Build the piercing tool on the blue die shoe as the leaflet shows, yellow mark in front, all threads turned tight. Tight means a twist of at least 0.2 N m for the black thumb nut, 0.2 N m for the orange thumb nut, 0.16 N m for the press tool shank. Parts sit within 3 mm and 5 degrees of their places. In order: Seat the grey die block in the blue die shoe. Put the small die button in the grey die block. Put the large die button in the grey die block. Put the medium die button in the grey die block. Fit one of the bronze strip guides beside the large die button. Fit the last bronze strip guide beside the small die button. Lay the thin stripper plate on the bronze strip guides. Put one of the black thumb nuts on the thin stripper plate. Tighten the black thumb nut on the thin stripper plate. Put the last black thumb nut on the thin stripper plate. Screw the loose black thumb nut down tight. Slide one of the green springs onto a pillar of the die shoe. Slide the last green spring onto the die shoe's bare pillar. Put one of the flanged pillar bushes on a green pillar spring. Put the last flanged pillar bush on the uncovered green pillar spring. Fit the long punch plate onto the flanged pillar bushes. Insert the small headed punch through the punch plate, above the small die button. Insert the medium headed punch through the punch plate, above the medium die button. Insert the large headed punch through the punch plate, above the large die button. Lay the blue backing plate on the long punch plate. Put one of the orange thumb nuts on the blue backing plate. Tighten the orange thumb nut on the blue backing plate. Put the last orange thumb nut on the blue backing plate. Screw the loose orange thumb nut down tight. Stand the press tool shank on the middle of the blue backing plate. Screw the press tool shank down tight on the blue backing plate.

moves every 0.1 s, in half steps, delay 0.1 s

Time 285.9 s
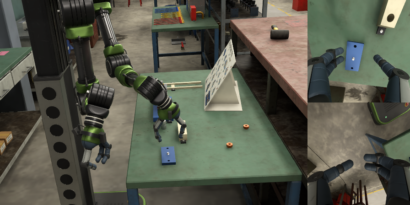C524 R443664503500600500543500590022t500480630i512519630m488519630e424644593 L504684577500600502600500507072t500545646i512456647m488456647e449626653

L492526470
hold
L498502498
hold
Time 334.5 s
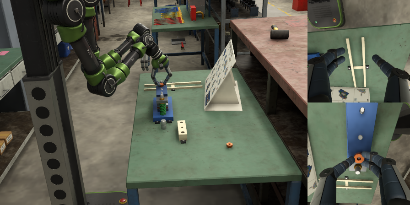C524 R499667692500600500401500485014t500483644i512515646m488512646e433637622 L478666764500600500518500598065t500542645i512460646m488460646e409644701

hold
hold
hold
hold
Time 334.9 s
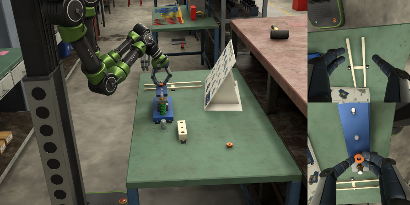C524 R499667692500600500400500502014t500483644i512515646m488512646e434636624 L478666764500600500518500598065t500542645i512460646m488460646e409644701

R498498498500500500500
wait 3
R498498498500500500500
hold
hold
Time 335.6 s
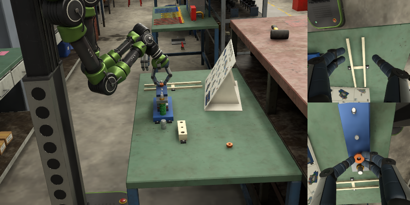C524 R499667692500600500400500501014t500483644i512515646m488512646e434636624 L478666764500600500518500598065t500542645i512460646m488460646e409644701

hold
Rt500516493i500486494m500487495
Rt500505499i500496499m500496499
Rt500499500i500501500m500501500
Rt500498500i500502500m500502500
Rt500497500i500503500m500503500
Rt500497500i500504500m500504500
Rt500497500
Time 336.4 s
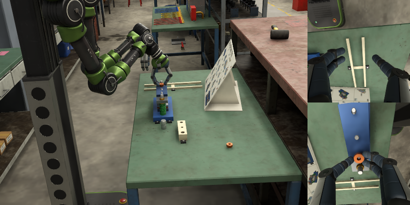C524 R499667692500600500400500501019t500480645i512517647m488515646e434636624 L478666764500600500518500598065t500542645i512460646m488460646e409644701

Rt500499500i500503500m500503500
Ri500503500m500505500
Rt500500501
Rt500499501
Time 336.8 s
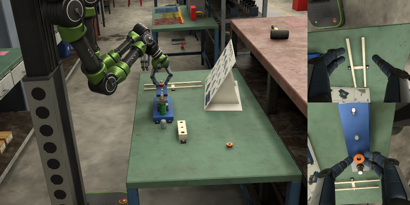C524 R499667692500600500400500501026t500477645i512521647m488520647e434636624 L478666764500600500518500598065t500542645i512460646m488460646e409644701

hold
Rt500499500
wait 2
R496478496500502500500
R500458492t500496500i500504500m500504500
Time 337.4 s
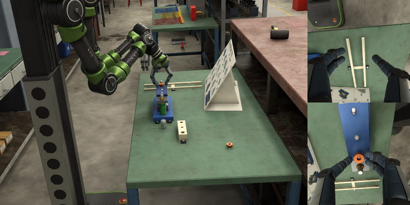C524 R499667692500600500400500501030t500476645i512523647m488523647e434636624 L478666764500600500518500598065t500542645i512460646m488460646e409644701

R516446470
R536452442
R554468412500504500500
R566486390500508500500
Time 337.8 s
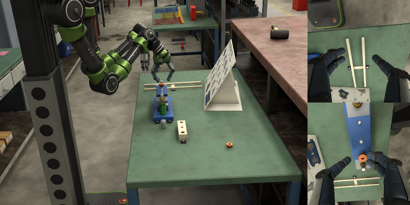C524 R502659686500600500400500502037t500472646i512526647m488526647e435636624 L478666764500600500518500598065t500542645i512460646m488460646e409644701

R572502378500514500500
R572512374500520498500
R570522374500524498500
R568526374500528498500
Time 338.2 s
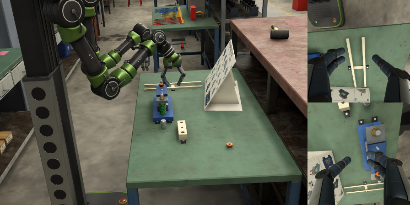C524 R515659666500600500401500511037t500472646i512527647m488526647e438638616 L478666763500600500518500598065t500542645i512460646m488460646e409644701

R568530374500532500500
R566534374498534500500
R568536374498536500500
R568538376498536498500
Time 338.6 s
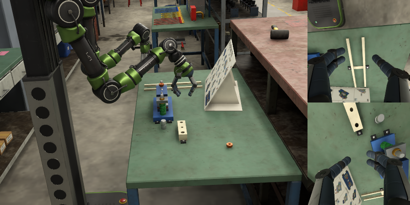C524 R527665645500600501404499529037t500472646i512527647m488526647e439639609 L478666764500600500518500598065t500542645i512460646m488460646e409644701

R568538376500538498500
R568540378500538498500
R570540378500536498500
R572538378498534498500
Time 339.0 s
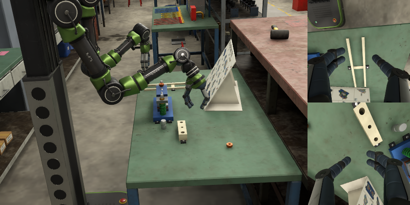C524 R539672624500600501413499550037t500472646i512527647m488526647e444638605 L478666764500600500518500598065t500542645i512460646m488460646e409644701

R572538378498530500500
R572538380498528500500
R572538380500524498500
R572538382500520498500
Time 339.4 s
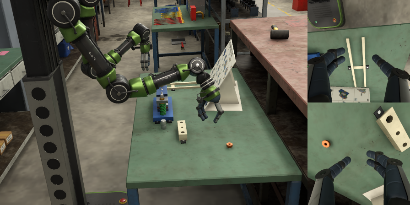C524 R552679603499600500424499565037t500472646i512527647m488526647e453635601 L478666763500600500518500598065t500542645i512460646m488460646e409644701

R568536386500514498500
R562534398498510498500
R546532424498506498500
R530530450
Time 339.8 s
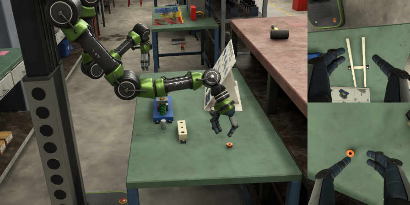C524 R563685584499600501429499571037t500472646i512527647m488526647e463629595 L478666763500600500518500598065t500542645i512460646m488460646e409644701

R514520476
hold
hold
hold
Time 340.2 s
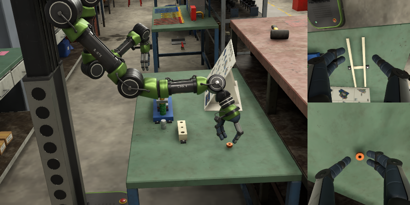C524 R566689580500600500430500571037t500472646i512527647m488526647e467626593 L478666763500600500518500598065t500542645i512460646m488460646e409644701

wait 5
R498498502
hold
hold
hold
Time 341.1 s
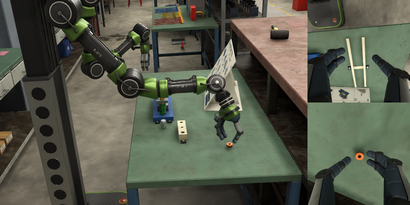C524 R566689580500600500430500571037t500472646i512527647m488526647e467626593 L478666763500600500518500598065t500542645i512460646m488460646e409644701

R502508506
R506518510
R508530510
R504536506
R502534504
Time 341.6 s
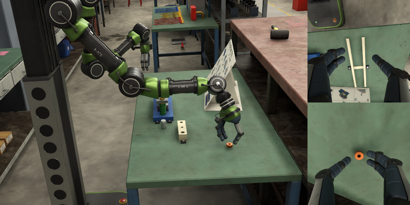C524 R567692581500600500430500571037t500472646i512527647m488526647e469625593 L478666763500600500518500598065t500542645i512460646m488460646e409644701

R498528502
R498518500
hold
hold
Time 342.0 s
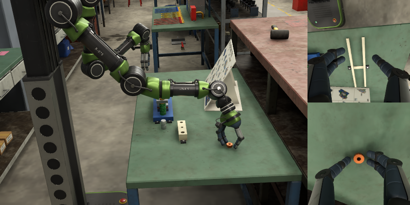C524 R568697582500600500430500571037t500472646i512527647m488526647e470624594 L478666763500600500518500598065t500542645i512460646m488460646e409644701

hold
Rt500504500i500496500m500496500
Rt500505500i500495500m500495500
Rt500505500i500495500m500495500
Rt500505500i500495500m500495500
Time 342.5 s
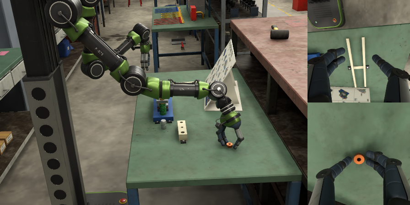C524 R568697582500600500430500571034t500474645i512525647m488525647e470624594 L478666763500600500518500598065t500542645i512460646m488460646e409644701

Rt500505500i500495500m500495500
Rt500505500i500495500m500495500
Rt500505500i500495500m500495500
Rt500505500i500495500m500495500
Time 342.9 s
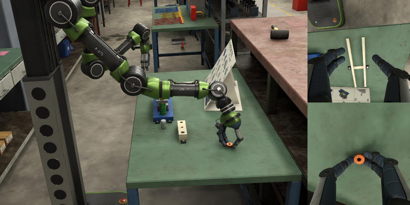C524 R568697582500600500430500571021t500481646i512519647m488518647e470624594 L478666763500600500518500598065t500542645i512460646m488460646e409644701

Rt500499500i500500499m500498500
Rt500505498i500496498m500497498
Rt500510496i500492497m500493497
Rt500514494i500490496m500491496
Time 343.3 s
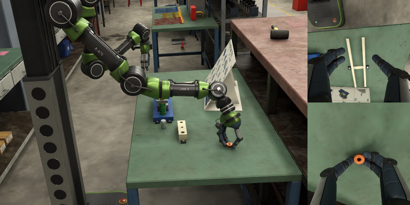C524 R568697582500600500430500571018t500482646i512517646m488516646e470624594 L478666763500600500518500598065t500542645i512460646m488460646e409644701

Rt500513495i500490497m500491497
hold
hold
R494478504500498500500
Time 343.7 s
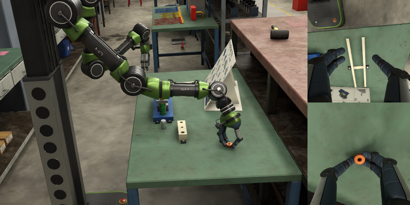C524 R568697582500600500430500571016t500483645i512517646m488515646e470624594 L478666763500600500518500598065t500542645i512460646m488460646e409644701

R488458512500494500500
R470444540500484500500
R448440570500474500500
R428442596500466502500
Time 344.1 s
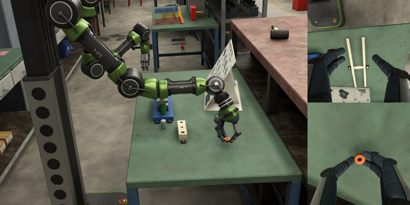C524 R565691586500600500426500567016t500484645i512517647m488516646e467627594 L478666763500600500518500598065t500542645i512460646m488460646e409644701

R418442608500462502500
R416442612500462502500
R416440612500464502500
R416438612500466502500
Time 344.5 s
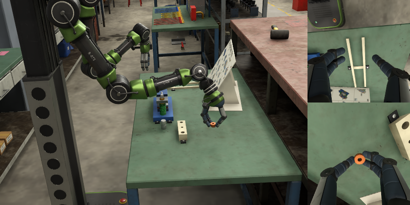C524 R552681604500600499413500550016t500484645i512517647m488516646e453635599 L478666763500600500518500598065t500542645i512460646m488460646e409644701

R416438612500466502500
R416438614500468502500
R418438616500468504500
R418442616502468504500
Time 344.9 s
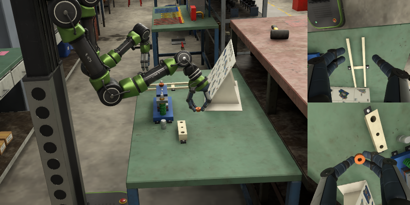C524 R538671623500600499405500532016t500484645i512517647m488516646e443638603 L478666763500600500518500598065t500542645i512460646m488460646e409644701

R416446618502466504500
R412454618502464502500
R408462616500462502500
R400472614500460504500
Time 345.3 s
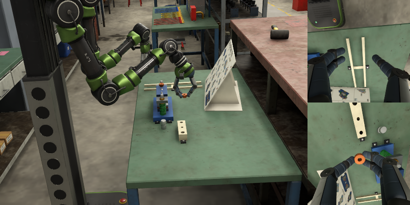C524 R526663641499600499401499515016t500484645i512517647m488516646e438639607 L478666764500600500518500598065t500542645i512460646m488460646e409644701

R396480610500458504500
R396492600502456504500
R402506586502458502500
R424520562502466502500t500511496i500489496m500490496
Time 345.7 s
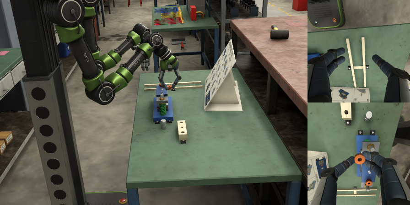C524 R507659662498600498401498488016t500484645i512517647m488516646e432640610 L478666764500600500518500598065t500542645i512460646m488460646e409644701

R450530536502478502500
R474524516
hold
hold
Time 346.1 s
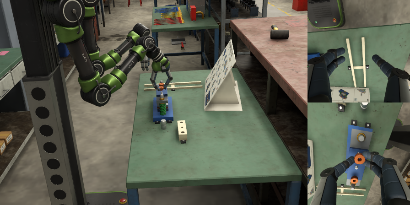C524 R498663668497600498403497475016t500484645i512517646m488515646e428641609 L478666764500600500518500598065t500542645i512460646m488460646e409644701

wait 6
R500500496
hold
hold
hold
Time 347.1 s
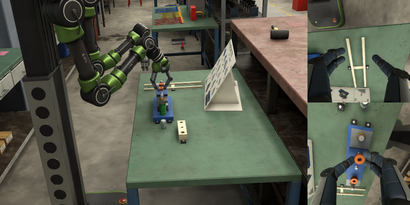C524 R499664669497600498403497475016t500484645i512517646m488515646e427642608 L478666764500600500518500598065t500542645i512460646m488460646e409644701

hold
R498500496498500500500
R498504496
R500506496498500502500
R500506496498500502500
R500506496
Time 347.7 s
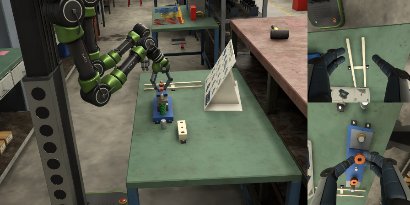C524 R499664668497600497403496475016t500484645i512517646m488515646e427642608 L478666764500600500518500598065t500542645i512460646m488460646e409644701

R500508496
R498510498
R498510498
hold
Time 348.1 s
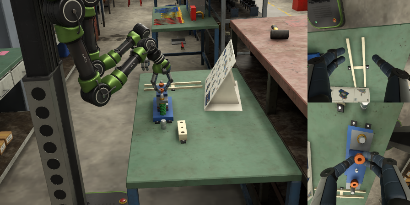C524 R499666668496600497403495475016t500484645i512517646m488515646e428642608 L478666764500600500518500598065t500542645i512460646m488460646e409644701

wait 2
Rt500505498i500495498m500495498
Rt500501500i500500501m500499500
Rt500499500i500502500m500501500
Rt500498500i500503500m500503500
Rt500496500i500504500m500504500
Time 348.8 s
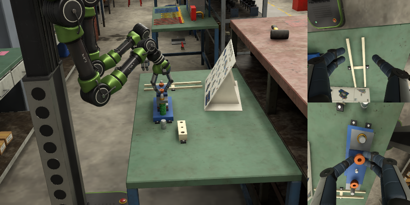C524 R499667668496600497403495475019t500482645i512518647m488517646e427642608 L478666764500600500518500598065t500542645i512460646m488460646e409644701

Rt500492500i500508500m500509500
Rt500485500i500513500m500514500
Rt500488500
hold
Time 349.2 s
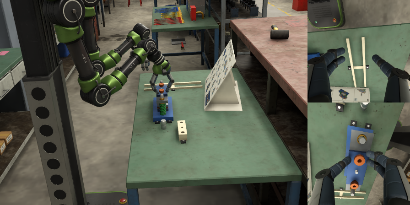C524 R499667668496600497403495475041t500470645i512528647m488528646e427642608 L478666764500600500518500598065t500542645i512460646m488460646e409644701

Ri500503500
hold
hold
R488496494502500498500
R470490488506500492500
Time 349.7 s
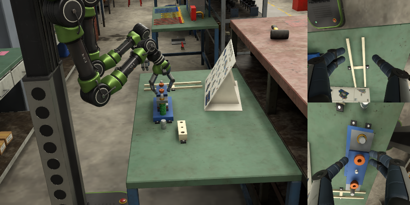C524 R499667668496600497403495475050t500466645i512532647m488533646e427642608 L478666764500600500518500598065t500542645i512460646m488460646e409644701

R460490476508500492500
R464492460
R466496456
R460500462t500503500
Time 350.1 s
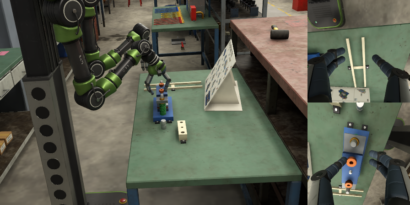C524 R494665664500600500403500475053t500462645i512532647m488533646e422643603 L478666764500600500518500598065t500542645i512460646m488460646e409644701

R452500484t500505500
R450500510t500505500
R464498534t500504500
R484500548t500502500
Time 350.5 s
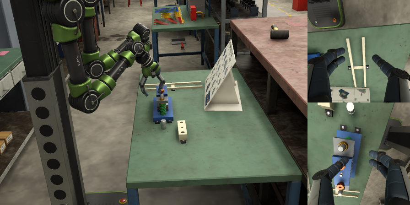C524 R486665662500600501403500475049t500467645i512532647m488533646e417644598 L478666763500600500518500598065t500542645i512460646m488460646e409644701

R510500546t500499500
R532500536
R544500512
R546500486500500498500t500494501
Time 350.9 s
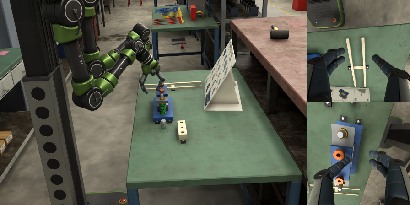C524 R487666669500600500403500475045t500471645i512532647m488533646e420643602 L478666764500600500518500598065t500542645i512460646m488460646e409644701

R538500462t500490501
R522500440t500487502
R502500428t500485502
R484502426t500484502
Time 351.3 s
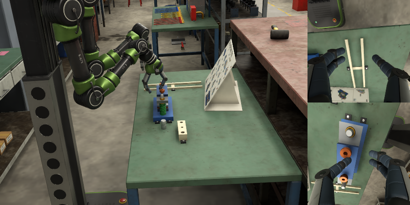C524 R491665670500600502404500471043t500473645i512532647m488533646e421643603 L477667765500600499517501598065t500542645i512460646m488460646e409644701

R476506436t500486501
R510500488502502500500t500493500i500499500m500498500 B500500500
Rt500499500
Rt500502500
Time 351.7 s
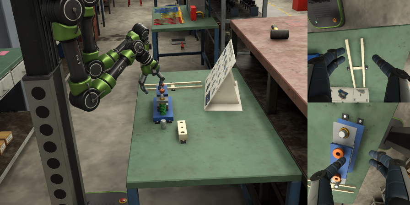C524 R487665668500600504406501466052t500463646i512532647m488532646e417644599 L477666764500600500518500598065t500542645i512460646m488460646e408644701

Rt500498500i500499500
hold
R510498486496510498500t500493500i500501500m500502500
R508490486494512498500t500492501
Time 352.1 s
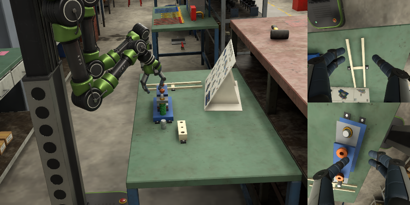C524 R489665669499600505406501467046t500468645i512531647m488531646e419643601 L477666764500600500518500598065t500542645i512460646m488460646e409644701

R508484486494516498500
R508478488492518498500t500492501i500501500
R506476486492516498500t500492500
R506476486492516496500
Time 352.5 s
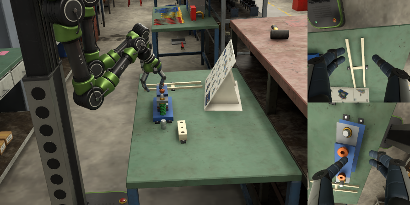C524 R489663669499600502404500473053t500463646i512532647m488533646e421643603 L477666765500600500517500598065t500542645i512460646m488460646e409644701

R508482488494514498500t500499499
R514494496t500505500
R524504498t500506500
R528508498t500505500
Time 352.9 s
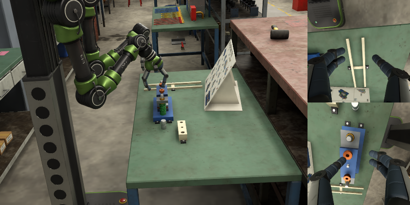C524 R492661667500600498402500479054t500462646i512533647m488533646e423643606 L477666764500600500518500598065t500542645i512460646m488460646e409644701

R526512496
R516520496
R506526496t500501500
R500528496
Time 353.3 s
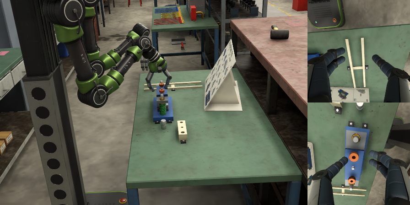C524 R496663667500600498402500479051t500465646i512533647m488533646e425642607 L477666764500600500517500598065t500542645i512460646m488460646e409644701

R498522498
hold
hold
hold
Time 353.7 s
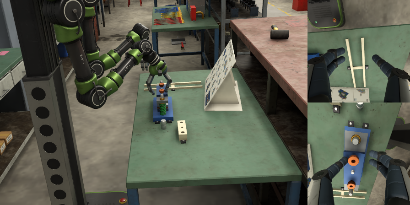C524 R496667667500600498402500479050t500466646i512533647m488533646e424643606 L477666764500600500517500598065t500542645i512460646m488460646e409644701

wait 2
R496498498500498500500
R492498502502494500500
R486498502504490500500
R478498480
